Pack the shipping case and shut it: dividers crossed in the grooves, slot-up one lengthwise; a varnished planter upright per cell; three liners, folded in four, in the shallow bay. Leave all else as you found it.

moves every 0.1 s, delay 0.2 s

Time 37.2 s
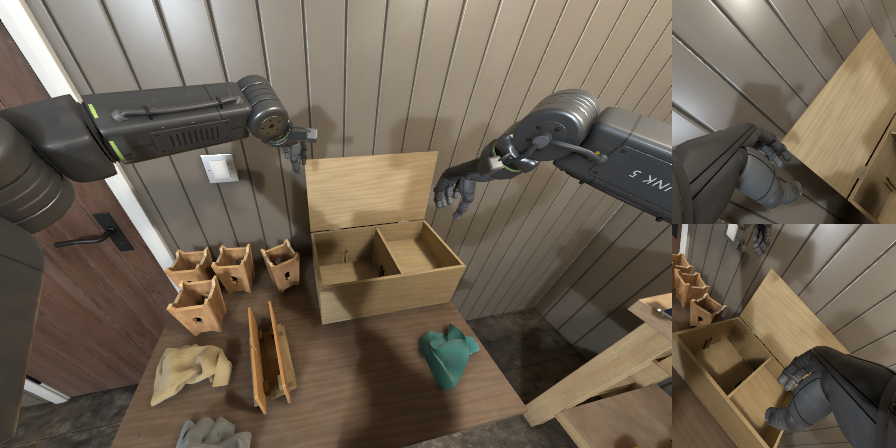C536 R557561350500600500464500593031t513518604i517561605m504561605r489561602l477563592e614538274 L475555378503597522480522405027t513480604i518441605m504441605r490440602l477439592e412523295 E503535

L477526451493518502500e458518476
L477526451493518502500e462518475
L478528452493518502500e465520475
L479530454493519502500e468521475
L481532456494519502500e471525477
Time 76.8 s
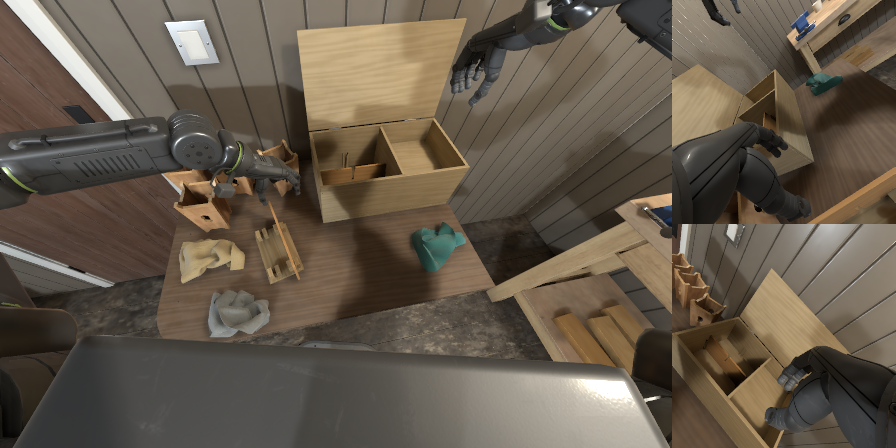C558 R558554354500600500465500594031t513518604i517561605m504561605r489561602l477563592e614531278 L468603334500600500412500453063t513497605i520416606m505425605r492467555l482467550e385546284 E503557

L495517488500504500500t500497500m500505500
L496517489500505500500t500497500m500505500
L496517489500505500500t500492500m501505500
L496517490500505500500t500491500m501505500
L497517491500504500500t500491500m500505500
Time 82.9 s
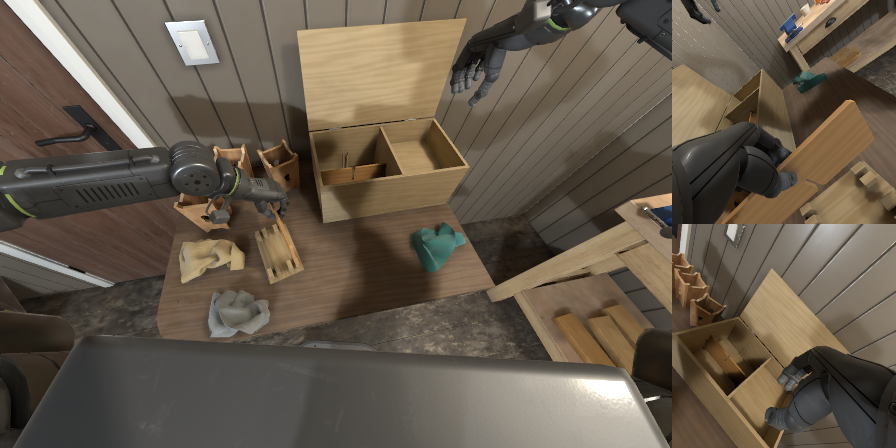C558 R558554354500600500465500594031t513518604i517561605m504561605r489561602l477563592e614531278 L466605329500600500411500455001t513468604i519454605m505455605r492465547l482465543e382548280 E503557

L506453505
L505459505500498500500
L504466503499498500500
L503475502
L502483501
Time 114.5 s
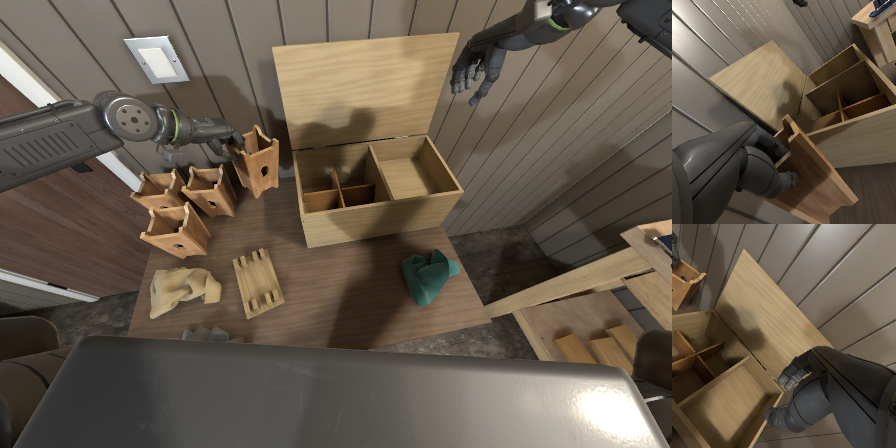C558 R558554354500600500465500594031t513518604i517561605m504561605r489561602l477563592e615531278 L443589355515597517432522430004t513468604i519452606m505452605r491464547l482465543e378545272 E503557

L528468481503488497500
L530469483504488497500
L531471484504488497500
L533475487503488497500
L533479491502487497500
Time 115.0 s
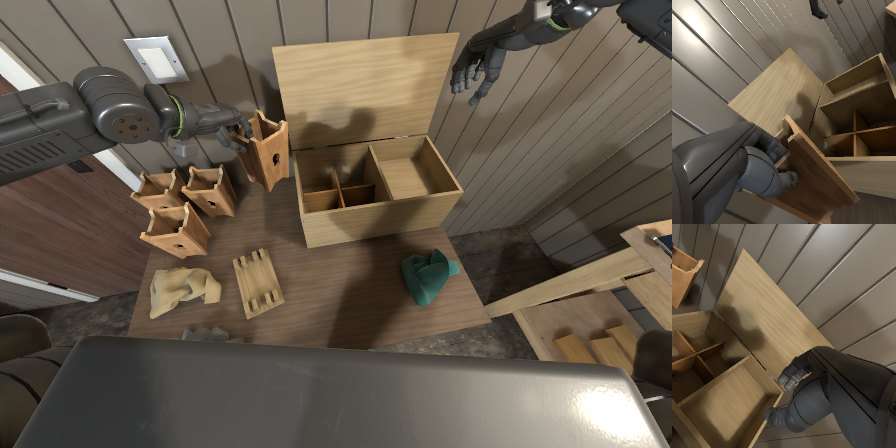C558 R558554354500600500465500594031t513518604i517561605m504561605r489561602l477563592e615531278 L455577349515596524446528421004t513468604i519452606m505452605r491464547l482465543e378541271 E503557

L531484495502486498500
L529488497502486499500e519483528
L528492499502486500500e523484531
L528494501502486500500e526483532
L529496502502486499500e530485534
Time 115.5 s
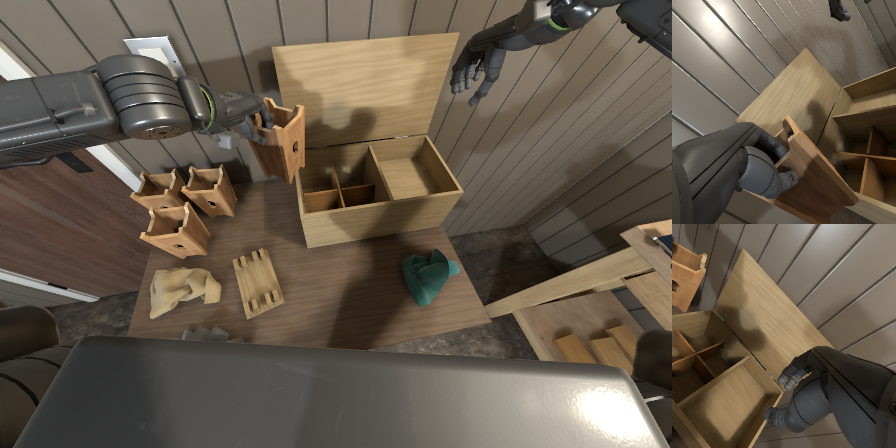C558 R558554354500600500465500594031t513518604i517561605m504561605r489561602l477563592e614531278 L467571347511595529463531412004t513468604i519452606m505452605r491464547l482465543e385535281 E503557

L529498504501487500500e533485534
L529499504501487500500e536486533
L529499504501487500500e541483531
L530499504502486500500e544477528
L529499504502486500500e547472524
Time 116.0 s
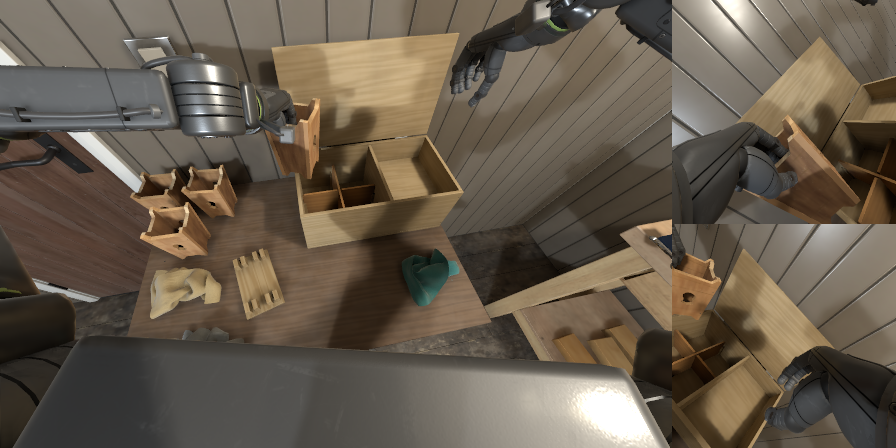C558 R558554354500600500465500594031t513518604i517561605m504561605r489561602l477563592e614531278 L479570349505595531480532407004t513468604i519452606m505452605r491464547l482465543e398529295 E503557

L529499505501486500500e550471520
L529498505501486500500e552472517
L529498505501486501500e554473513
L528499504502486501500t501487495e555474510
L527499504502487500500e554475505
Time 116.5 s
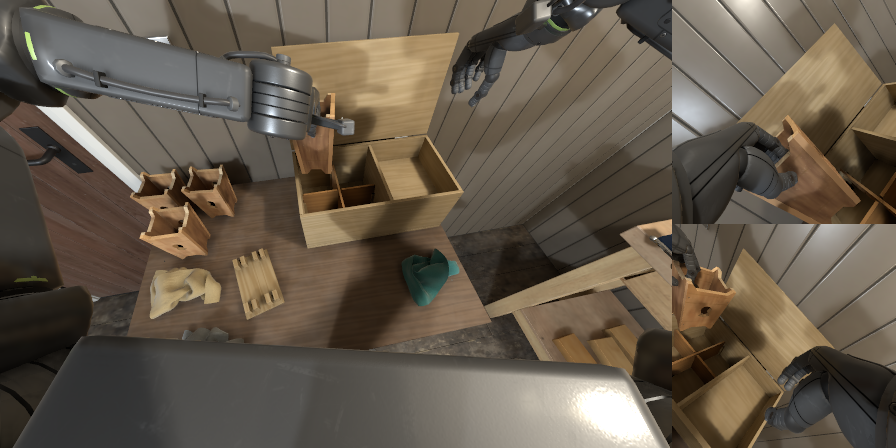C558 R558554354500600500465500594031t513518604i517561605m504561605r489561602l477563592e614531278 L491570352498594533499533406004t513468604i519452606m505452605r491464547l482465543e418517303 E503557

L525500505502488500500e553477501
L522500505501489500500e548481499
L520501505501490500500e544486498
L519502506501492500500e540490498
L519504508501495500500e538492497
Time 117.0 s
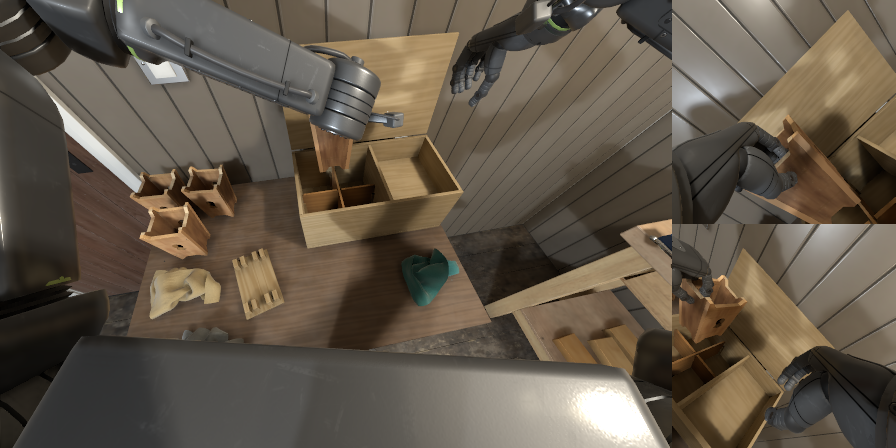C558 R558554354500600500465500594031t513518604i517561605m504561605r489561602l477563592e614531278 L502571355492594533517534408004t513468604i519452606m505452605r491464547l482465543e439508304 E503557

L520506510e536494496
L521508512e535497497
L520510513e531504501
L519511514e526510504
L517510513e521515507
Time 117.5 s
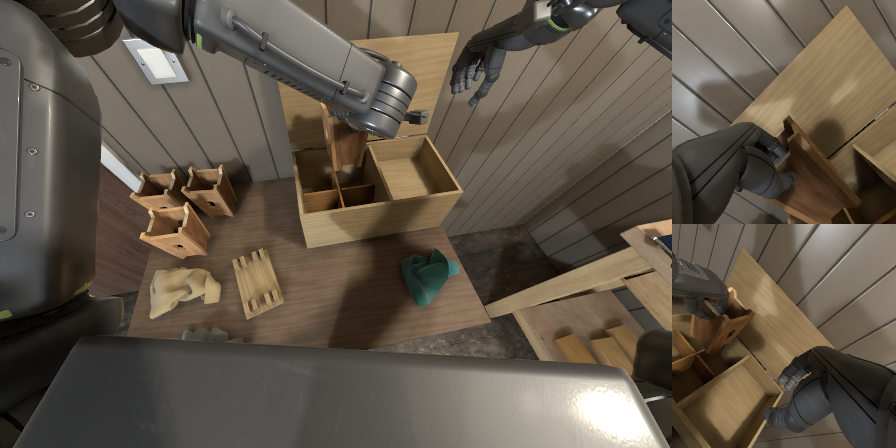C558 R558554354500600500465500594031t513518604i517561605m504561605r489561602l477563592e614531278 L510574359490594533520535408004t513468604i519452606m505452605r491464547l482465543e454506303 E503557

L514509512e514519510
L511506509e508518510
L507504506e504517510
hold
L501500500
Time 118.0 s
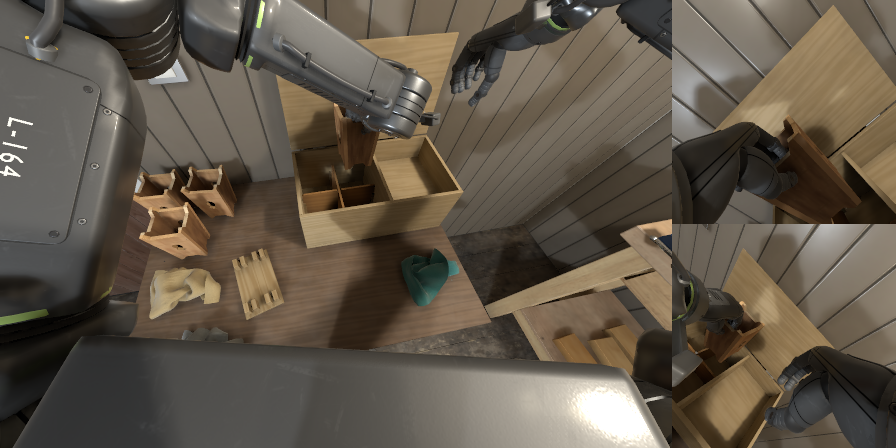C558 R557554353500600500465500594031t513518604i517561605m504561605r489561602l477563592e614531277 L516578364490594533520535408004t513468604i519452606m505452605r491464547l482465543e459512306 E503557

hold
hold
hold
hold
L498499498
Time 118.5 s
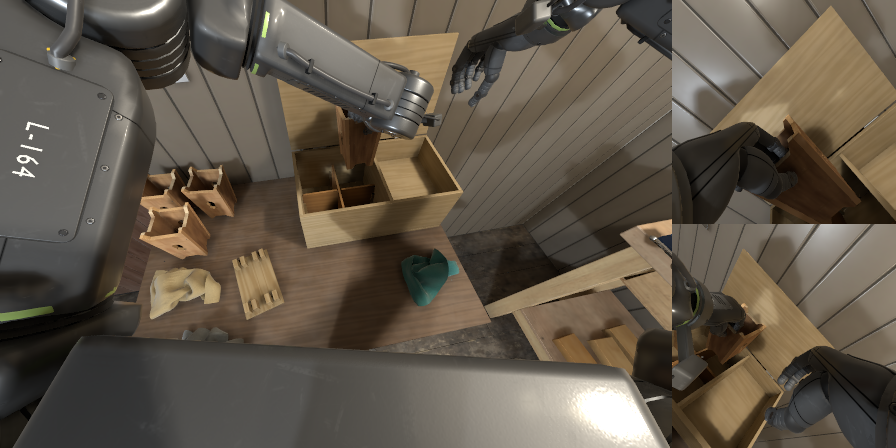C558 R558554354500600500465500594031t513518604i517561605m504561605r489561602l477563592e614531277 L517578365491594533520535408004t513468604i519452606m505452605r491464547l482465543e459513307 E503557

hold
L497498498
L498498499
hold
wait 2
L499500500
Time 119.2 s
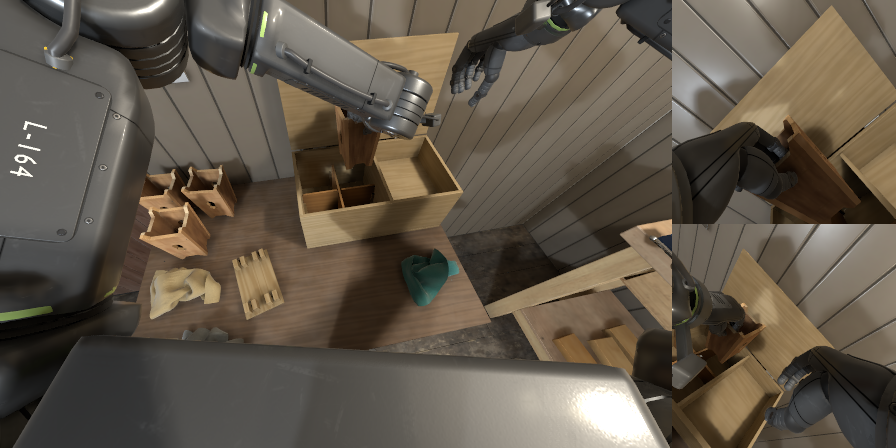C558 R557554354500600500465500594031t513518604i517561605m504561605r489561602l477563592e614531277 L516578365491594533520535408004t513468604i519452606m505452605r491464547l482465543e459513307 E503557

L498502501501500501500
L498505503501501501500
L498507505502502501500
L499510506502503501500t500488495
L499513506502503501500e500514507
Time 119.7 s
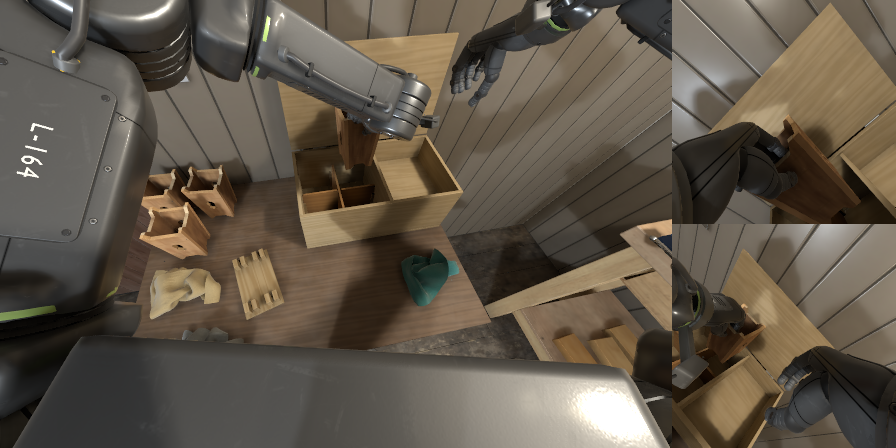C558 R558554354500600500465500594031t513518604i517561605m504561605r489561602l477563592e614531277 L516580366490593535518536408004t513468604i519452606m505452605r491464547l482465543e459514308 E503557

L499517505502502501500e500517508
L498521503e499522510
L498523501
L498524499
L499524499t502487496e502522508
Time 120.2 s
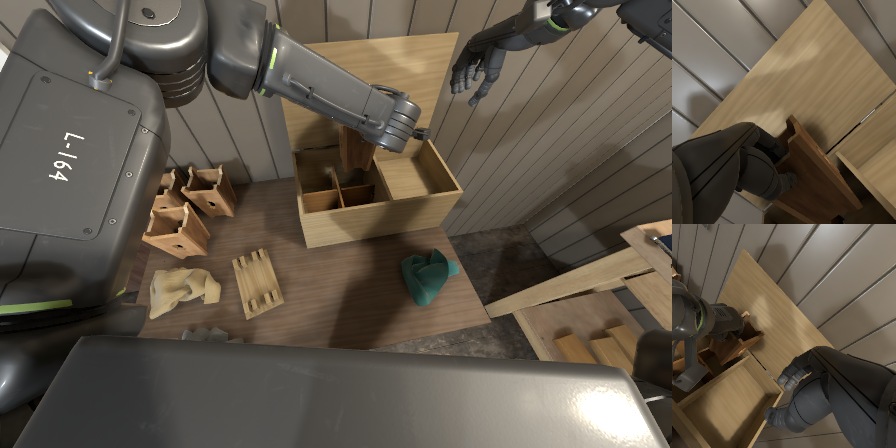C558 R557554353500600500465500594031t513518604i517561605m504561605r489561602l477563592e614531277 L516588368490593536516537409004t512469603i519453605m505452605r491464547l482465543e459521311 E503557

L499525498e501523508
L499525499e500527509
L499525499
L499525499
L499524498e501523505
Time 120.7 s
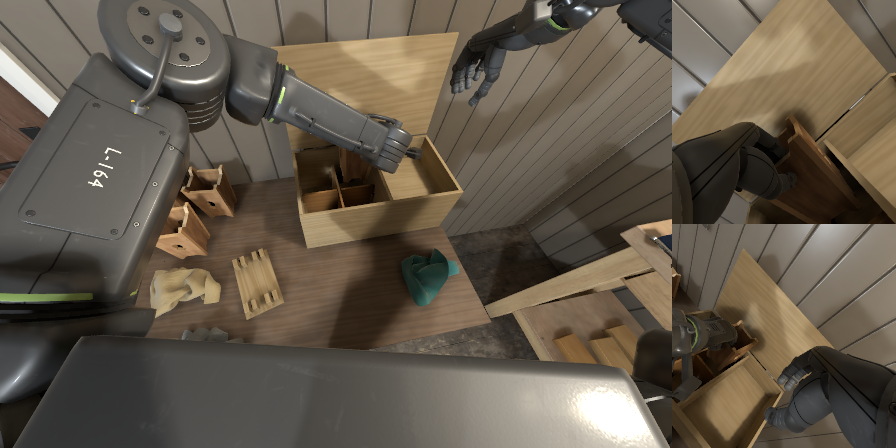C558 R557554353500600500465500594031t513518604i517561605m504561605r489561602l477563592e614531277 L516598368490593536516538409004t512469604i519452605m505452605r491464547l482465543e459530314 E503557

L499521498e500523505
L498519498e498521504
L498514498e500516503
L498510499
hold
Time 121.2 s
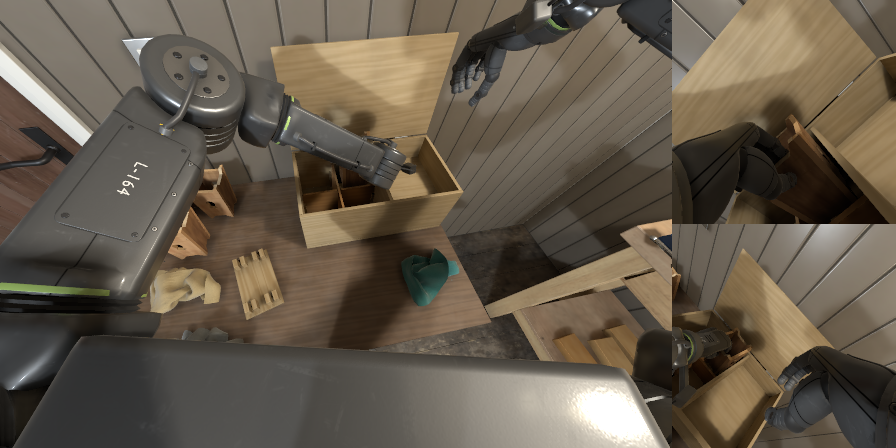C558 R558554353500600500465500594031t513518604i517561605m504561605r489561602l477563592e614531277 L516608368490593536516538409004t512469604i519453605m505452605r491464547l482465543e459538316 E503557

hold
hold
hold
L499503498
L499507498500499500500
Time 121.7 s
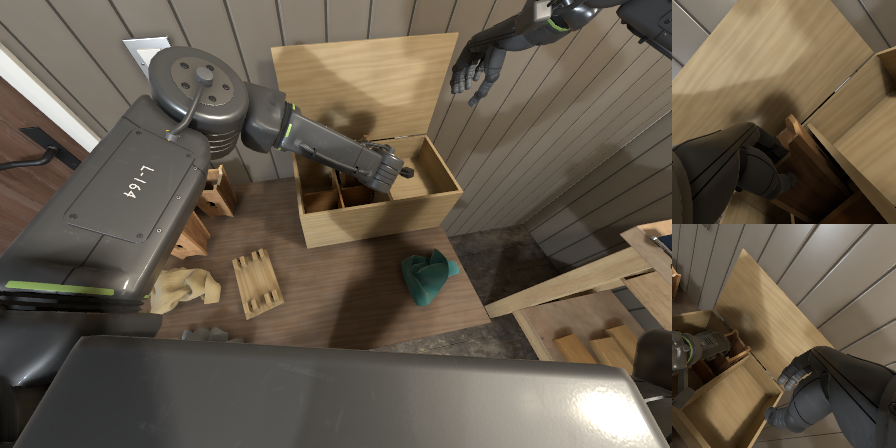C558 R558554353500600500465500594031t513518604i517561605m504561605r489561602l477563592e614531277 L516609368490593536516538409004t512469604i519453605m505452605r491464547l482465543e459540316 E503557

L499512499t503487496e502517502
L499515499e499521502
L499517499501499500500e501524502
L499517499501498500500e503521501
Re499501502 L499514499
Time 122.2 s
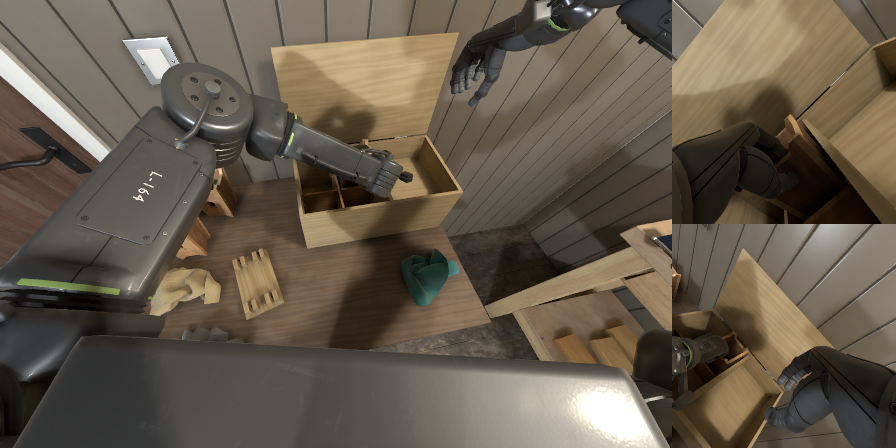C558 R557554353500600500465500594031t513518604i517561605m504561605r489561602l477563592e614531277 L516614368489593536517537409004t513469604i519452605m505452605r491464547l482465543e459545316 E503557

L499512498
L499510498
L499507499
L499506499
L499505499
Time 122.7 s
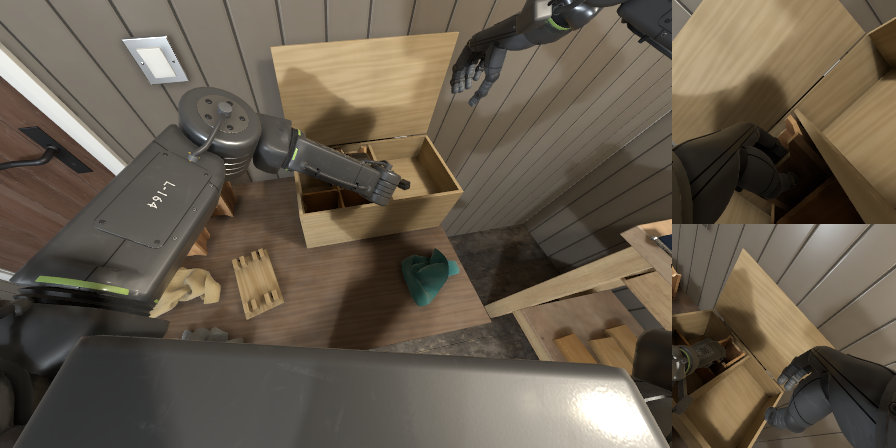C558 R557554353500600500465500594031t513518604i517561605m504561605r489561602l477563592e614531277 L516620368489593536518538409004t513469604i519452605m505452605r491464547l482465543e460551316 E503557

L499504498
hold
hold
hold
hold
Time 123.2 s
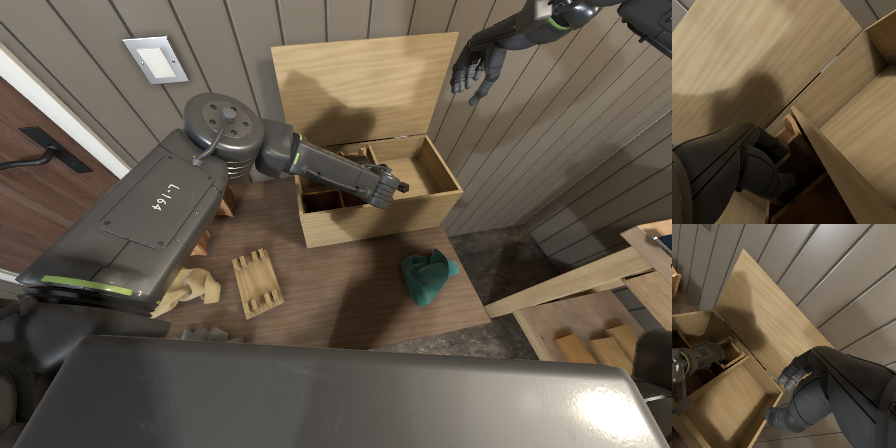C558 R557554353500600500465500594031t513518604i517561605m504561605r489561602l477563592e614531278 L516621368489593536518538409004t513469604i519452605m505452605r491464547l482465543e460552317 E503557

Lt501493498i499506498m500505498
Lt499500500i500501500m500500501
Lt500501500i500499500m500499500
Lt500502500i500499500m500498500
Lt500502500i500498500m500498499
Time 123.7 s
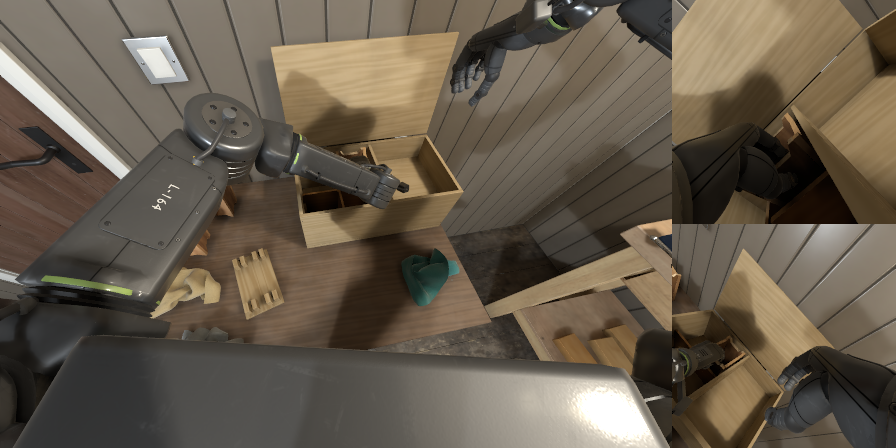C558 R558554354500600500465500594031t513518604i517561605m504561605r489561602l477563592e614531278 L516621368489592536518538409007t512470604i519451606m505451606r491464547l482465543e460552317 E503557

Lt500503500i500497500m500497500
Lt500508500i500490499m500492500r500500502l500500502
L499499499i500490499r500501503l500501503
Li500492499r500502506l500502505
Lt500503500i500498500
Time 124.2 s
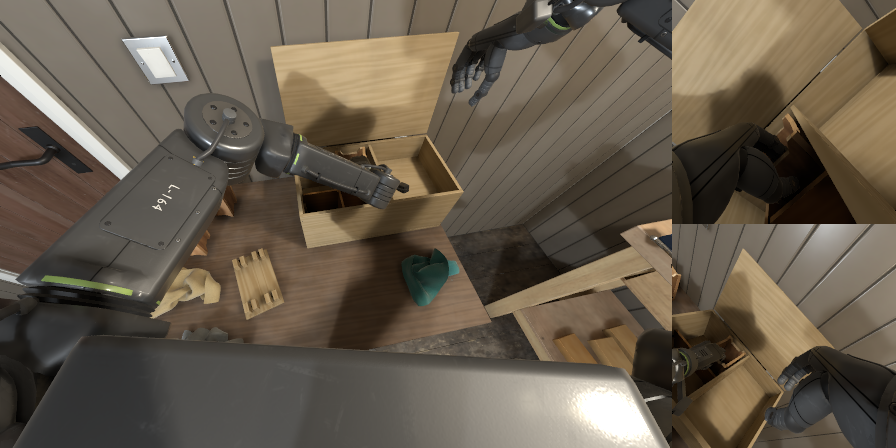C558 R558554353500600500465500594031t513518604i517561605m504561605r489561602l477563592e614531278 L516622368489592536518538409022t512477604i519442605m505443606r491465549l482465544e460552316 E503557

Li500501500r500500503l500500503
Lr500500502l501500501
Lr500500502l501500501
Ll501500501
Ll500500501
Lr500500501l500500501
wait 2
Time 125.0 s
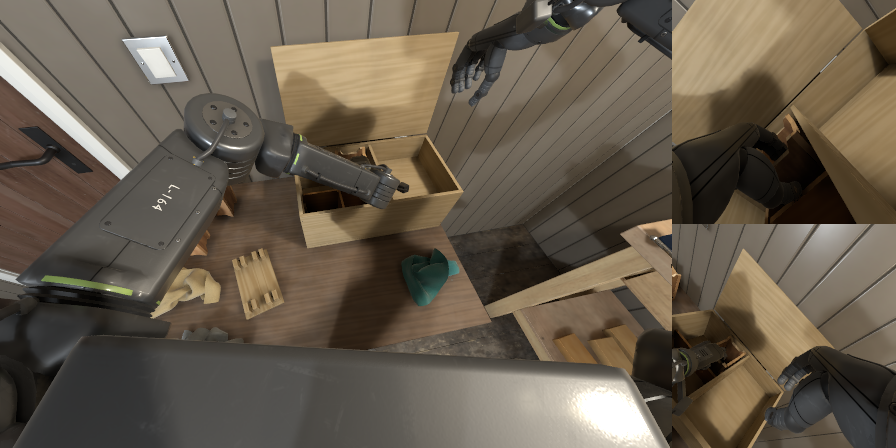C558 R557554354500600500465500594031t513518604i517561605m504561605r489561602l477563592e614531278 L516622368489592536518538409026t512480604i519441605m505441606r492466556l482467550e460552317 E503557

L499494499
L499488498
Re499500502 L499481498e499484500
L499475497e499477499
L498471498e498475499
L497470496e497472498
L492471494499501499500e493467497
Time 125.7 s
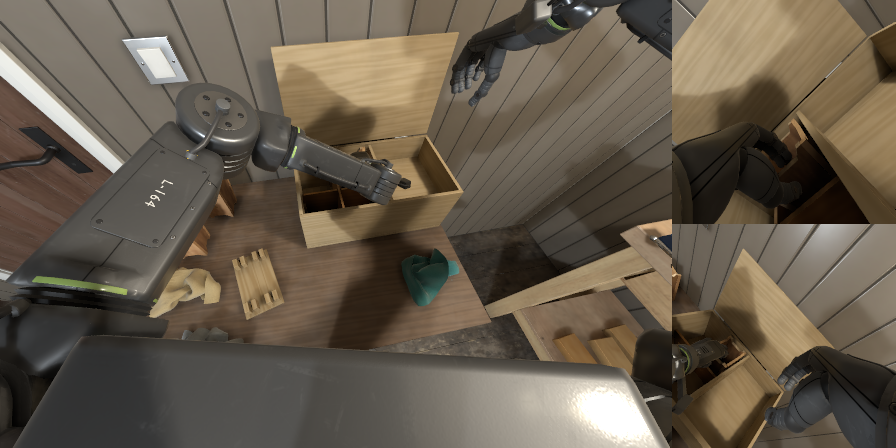C558 R558554353500600500465500594031t513518604i517561605m504561605r489561602l477563592e614531278 L516614368489592536518538409026t512480604i519441605m505441606r492466556l482467550e459545316 E503557

L485474490498502499500e487464496
L474477485496504499500e473465496
L464479481495506498500e460469496
L456481476494507498500
L452481474494508498500
